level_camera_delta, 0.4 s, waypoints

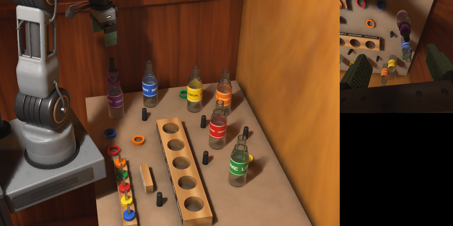R -213 811 1409, 0 100 0, -49 0 87, 94. Base. Camera 1178, 0 63 78, 100 0 0

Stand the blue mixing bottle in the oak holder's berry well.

R500500500500500500500 B579495428
